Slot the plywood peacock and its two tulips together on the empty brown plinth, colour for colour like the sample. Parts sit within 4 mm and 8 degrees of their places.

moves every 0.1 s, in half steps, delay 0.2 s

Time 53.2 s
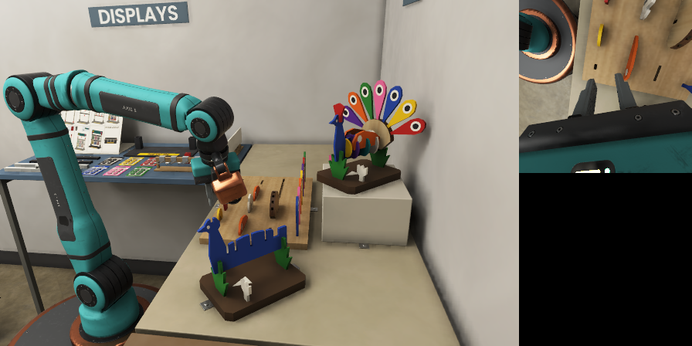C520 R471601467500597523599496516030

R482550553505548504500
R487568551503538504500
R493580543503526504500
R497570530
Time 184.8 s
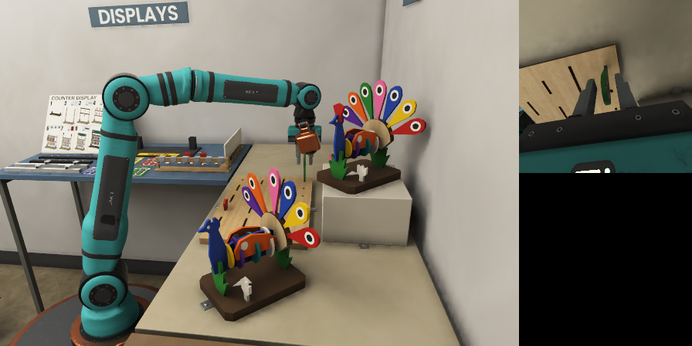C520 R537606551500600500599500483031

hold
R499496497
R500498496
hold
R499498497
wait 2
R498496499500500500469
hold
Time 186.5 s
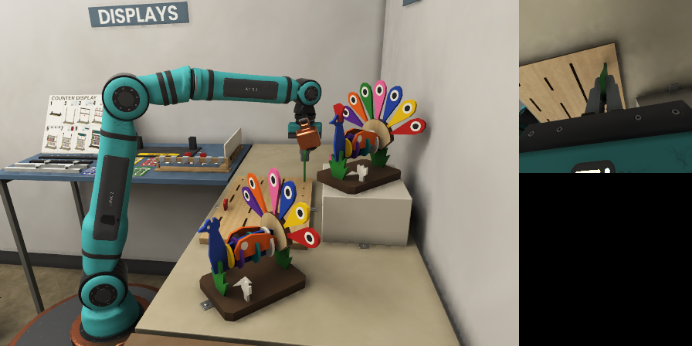C520 R538599551500600499599500484006

R474386428486486507500
R467398405481482509500
R463406394478480509500
R462410389475478510500
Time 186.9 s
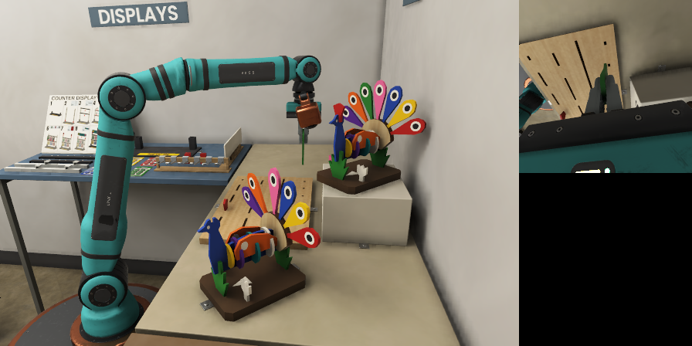C520 R534580541497600492600502491006

R459414386475478510500
R459418381474478512500
R458424378473478511500
R458432374472476513500
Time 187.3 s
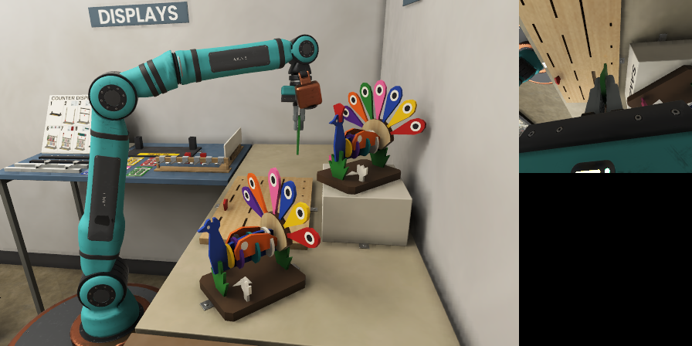C520 R528566522493597479600507503006

R456440369470474512500
R456456364470474512500
R453470361470472512500
R454486359470472512500
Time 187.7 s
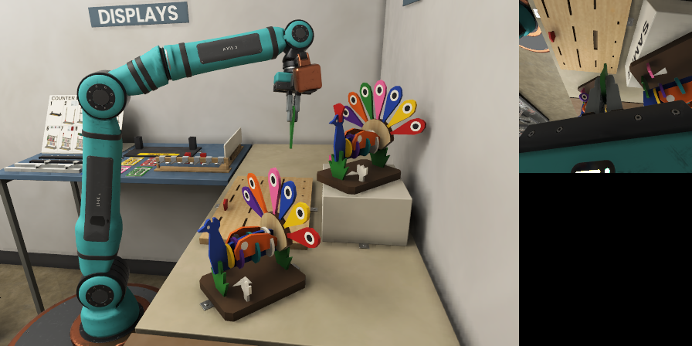C520 R522556501491592462598515515006

R454500359469472514500
R455516362467472513500
R456526364467472513500
R457534365470474512500
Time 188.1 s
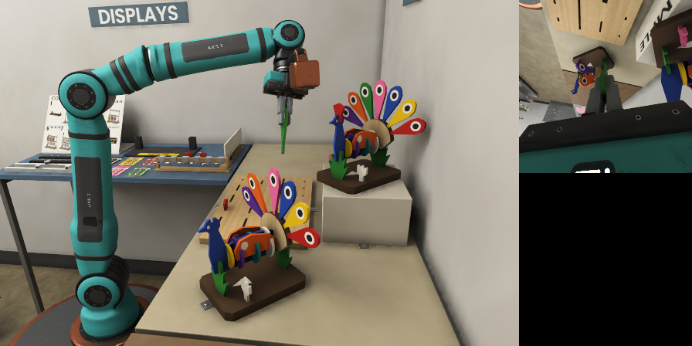C520 R514555478492584446593526526006

R458540368471474511500
R464548370475478510500
R468556379479480508500
R478558397486486507500
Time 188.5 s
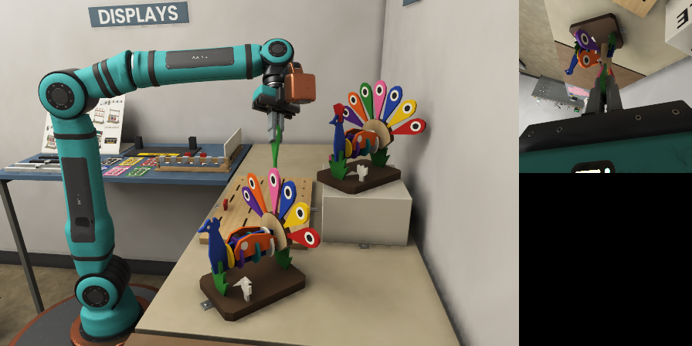C520 R508562455495574433587537534006

R485554420
R492542446496496500500
R496528467
R496514485
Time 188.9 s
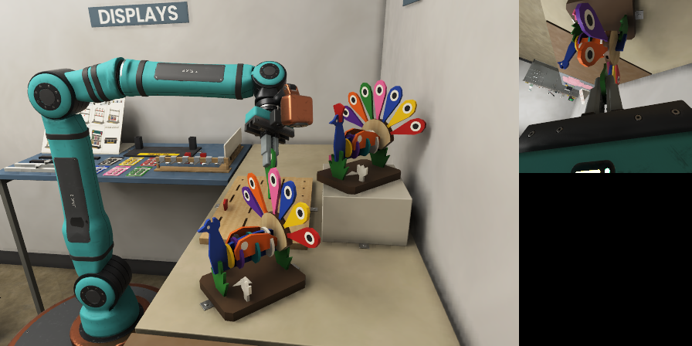C520 R505570441497569428583542536006

hold
hold
hold
hold
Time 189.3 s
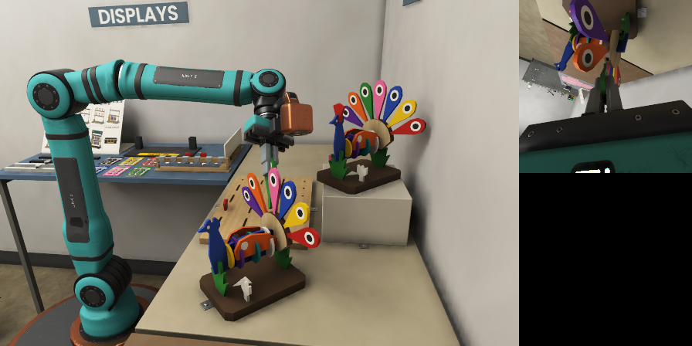C520 R505573439498569427583541536006

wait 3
R496502509495500497500
R494506513492502494500
R494510513492502494500
R497510507
R500510504
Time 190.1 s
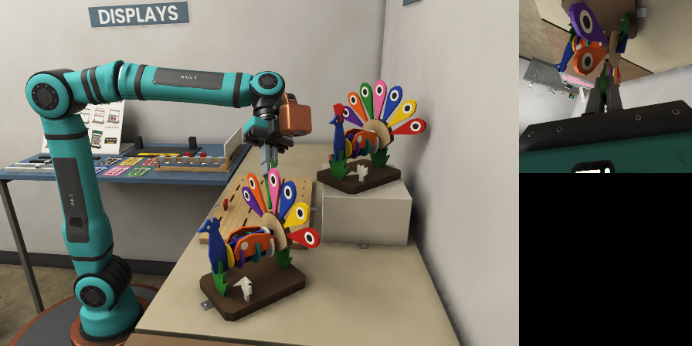C520 R505574440499566425585541534006

R502510505
R501506507
R500502509503500499500
R496496500514500493500
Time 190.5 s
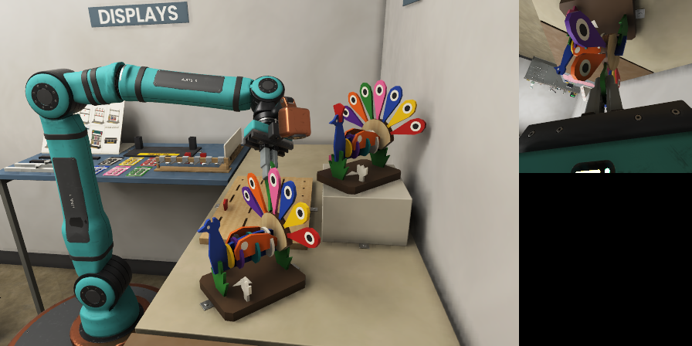C520 R505576441499566425585540534006

R492490489528498487500
R487486481539496483500
R488484474544494481500
R487488472544492481500
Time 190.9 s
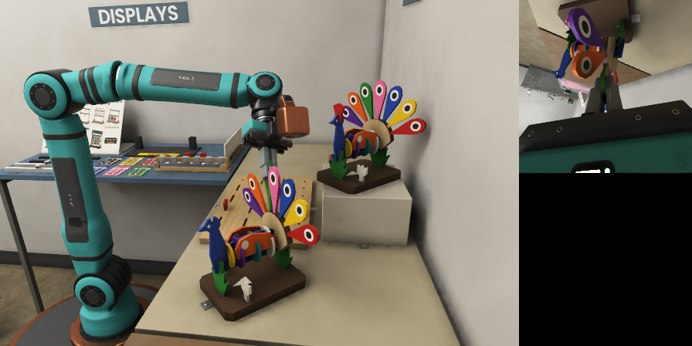C520 R504574440503575433587531539006

R488490470546490482500
R486492469546488482500
R489496468543488483500
R490502473530492488500
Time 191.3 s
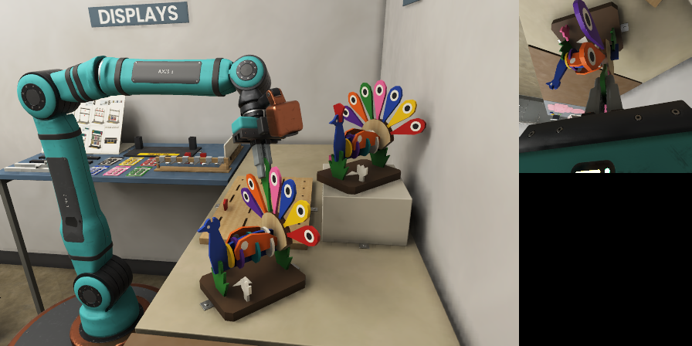C520 R502573435514588455586511549006

R496506480517496492500
R498512490506496496500
R499514493
R497510496498498499500
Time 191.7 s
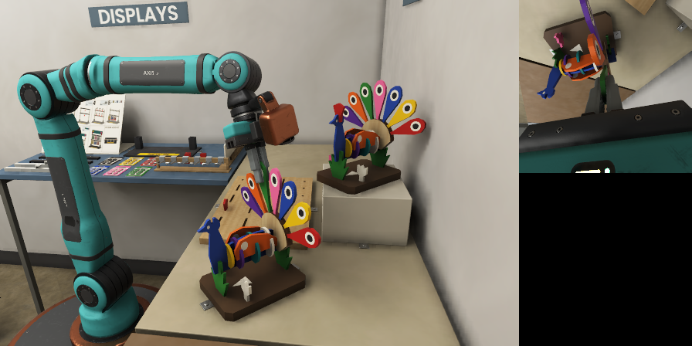C520 R502574431520593468585500553006

hold
hold
hold
hold
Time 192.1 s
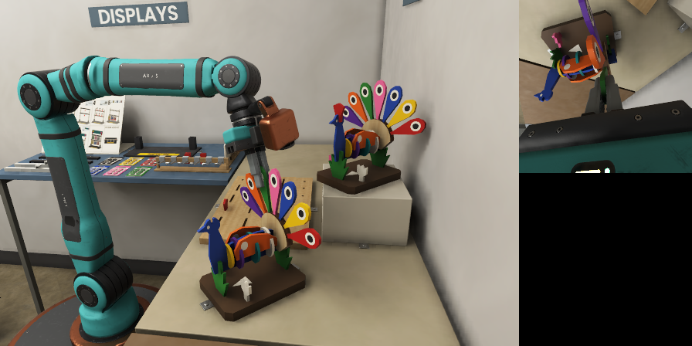C520 R502575431520593468584500554006

hold
R497498501500500500516
hold
hold
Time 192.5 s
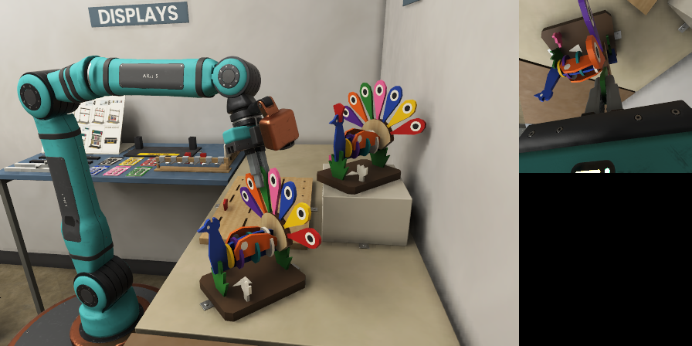C520 R502575431520593468584500554014

hold
R496494503
R494476508
R487452518
